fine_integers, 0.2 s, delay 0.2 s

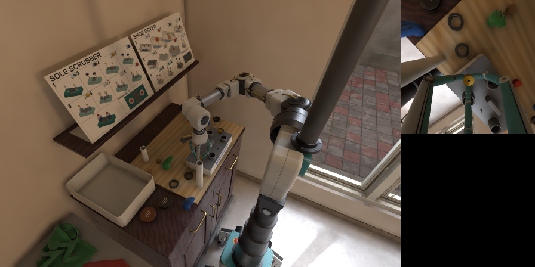R 393 -116 113, 1 -3 -100, 34 -94 3, 22, tips 0 -16 198, 16 9 199, -15 9 199. Base. Camera 44 551 1019, 33 -64 -69, -89 -46 0
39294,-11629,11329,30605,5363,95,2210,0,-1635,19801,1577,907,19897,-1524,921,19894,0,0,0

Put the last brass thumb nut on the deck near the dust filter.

39281,-11680,10894,30611,5349,91,710,0,181,19191,-1068,-655,18698,1179,-642,18698,1,-7,-1
